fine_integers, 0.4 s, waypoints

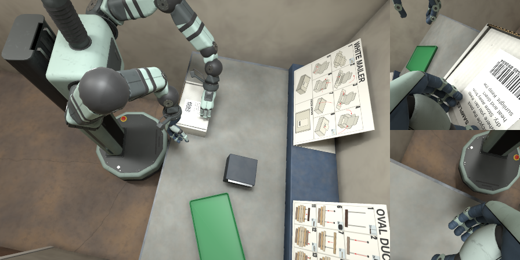R 370 -251 982, 58 -57 -58, -52 28 -81, 40, tips 12 13 105, 17 65 105, 3 66 105, -10 66 102. L 470 -80 898, 3 -1 -100, 20 98 0, 39, tips 12 -11 105, 18 -63 106, 3 -64 105, -11 -63 102. Base. Camera 371 -523 1744, 6 38 -92, 100 -3 5
37028,-25075,98208,-11759,22726,-12627,3970,1232,1334,10466,1747,6529,10529,324,6599,10546,-1047,6583,10237,46952,-8042,89761,3064,30914,-103,3946,1247,-1142,10466,1793,-6281,10552,331,-6415,10540,-1061,-6350,10200,0,0,0

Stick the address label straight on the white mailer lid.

37257,-25118,98106,-11776,22738,-12608,3998,1247,1308,10467,1743,6536,10526,328,6606,10542,-1044,6595,10235,46939,-7701,89770,2013,31167,354,4059,1233,-1170,10520,1630,-6357,10597,306,-6511,10638,-1059,-6395,10224,5,-14,-3
